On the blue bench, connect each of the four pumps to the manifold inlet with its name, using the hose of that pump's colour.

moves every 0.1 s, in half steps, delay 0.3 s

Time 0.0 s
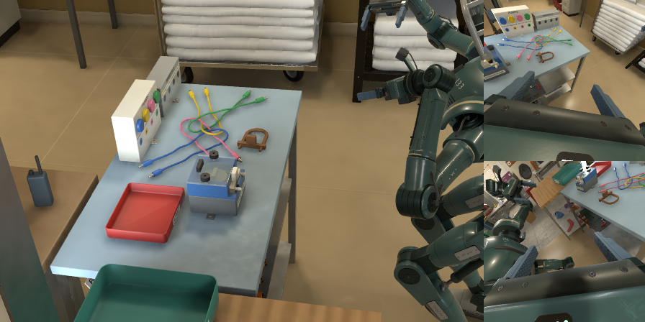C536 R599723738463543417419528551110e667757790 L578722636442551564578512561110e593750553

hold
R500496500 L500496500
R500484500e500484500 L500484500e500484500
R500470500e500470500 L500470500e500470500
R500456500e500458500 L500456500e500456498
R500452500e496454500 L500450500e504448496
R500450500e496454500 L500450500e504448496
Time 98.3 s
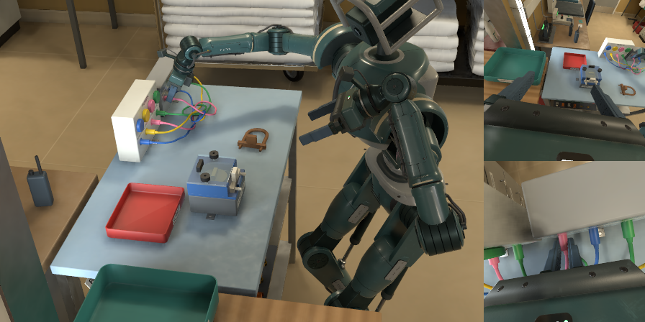C536 R424777727457590509519499598014e519734744 L525692549415551514523512597110e588720493

hold
R502498500
hold
R502498500
hold
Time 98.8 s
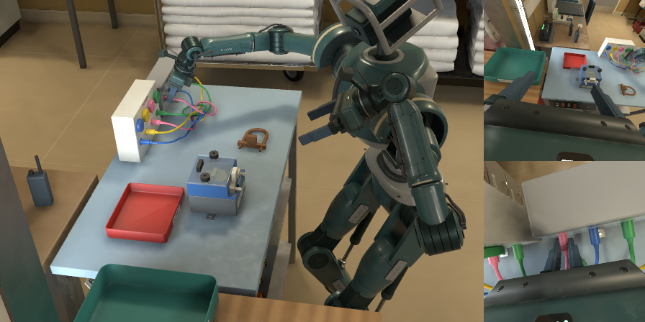C536 R424777727456590509519500598014e519734744 L525692549415551514523512597110e588720493

R500500500
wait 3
R502500500500500500526
hold
hold
R500500500
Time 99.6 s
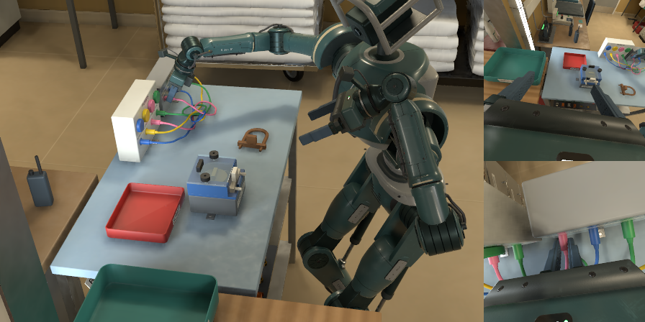C536 R424777727457590509519500598014e519734744 L525692549415551514523512597110e588720493

hold
hold
hold
R508492496
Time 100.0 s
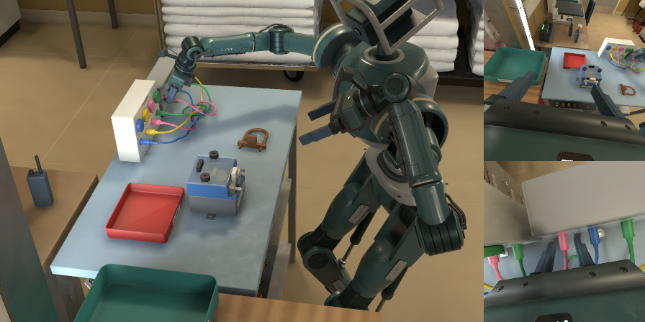C536 R424777727457590509519500598040e519734744 L525692549415551514523512597110e588720493

R524478495
R540462492
R551452490
R561444489
R569440487
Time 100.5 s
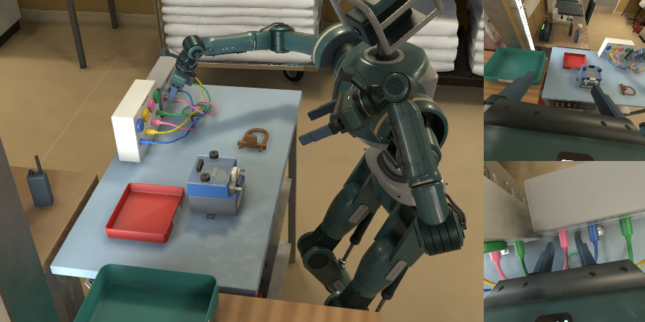C536 R427774726456590509519500598040e523731747 L525692549415551514523512597110e588720493

R573442488
R571448487
R561456487
R551464488
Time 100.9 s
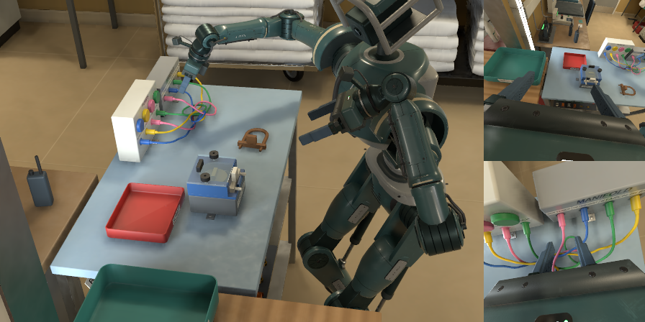C536 R440762724456589509519500598040e532720754 L525692549415551514523512597110e588720493

R540472492
R532478496
R520486497
hold
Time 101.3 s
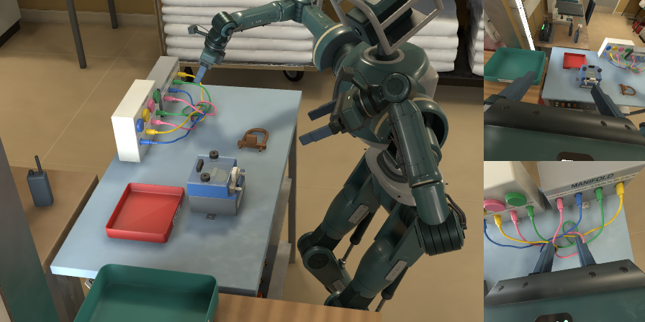C536 R453753721456589509519500598040e541708756 L525692549415551514523512597110e588720493

hold
hold
hold
hold
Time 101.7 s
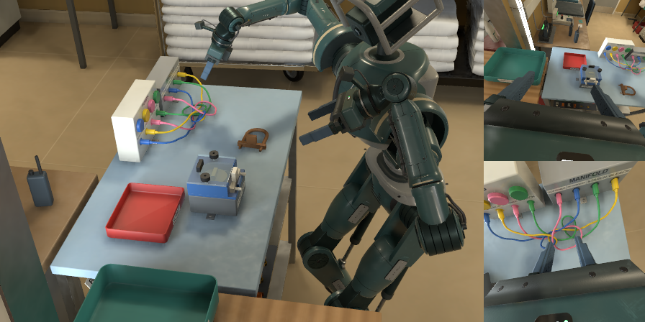C536 R456750720456589509519500598040e543706757 L525692549415551514523512597110e588720493

hold
hold
hold
hold
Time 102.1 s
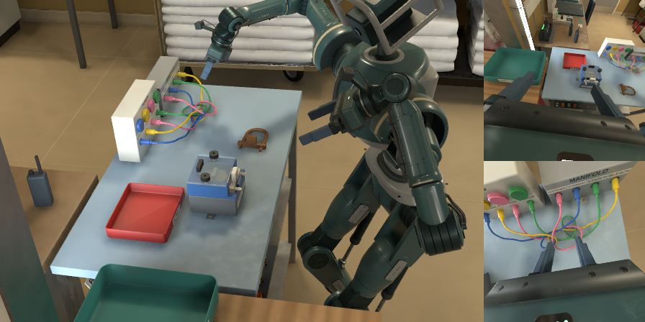C536 R456750721456590508519500598040e543706757 L525692549415551514523512597110e588720493

hold
hold
hold
hold
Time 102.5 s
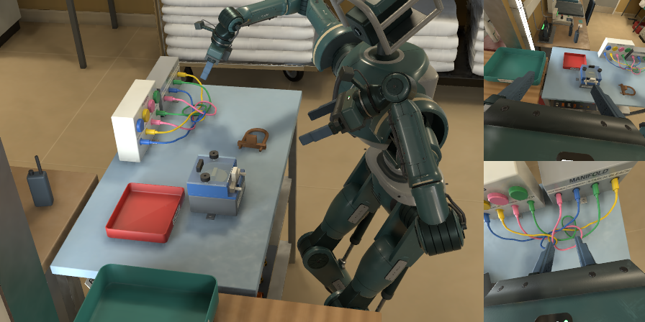C536 R456750721456590508519500598040e543706757 L525692549415551514523512597110e588720493

done
